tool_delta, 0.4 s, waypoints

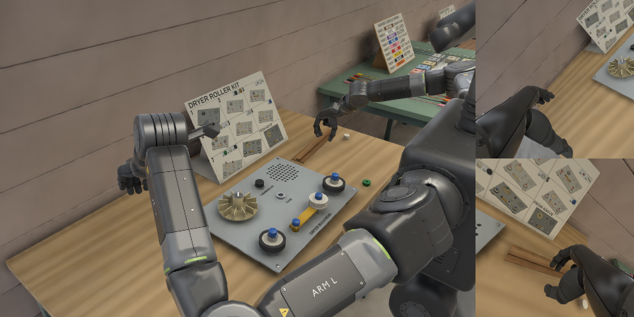R 326 694 1290, 0 100 0, -65 0 76, 35, tips 15 22 125, 24 72 126, 6 72 125, -10 40 66, -22 39 60. L -165 469 606, 0 100 0, 58 0 -82, 96, tips 15 12 123, 21 -106 124, 4 -106 125, -13 -107 122, -28 -104 102. Base. Camera 774, 0 52 85, 100 1 0

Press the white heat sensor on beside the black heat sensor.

R333510523500500517499t500500500i500500500m500500500r500500500l500500500 L500500500500500500500 B500500500
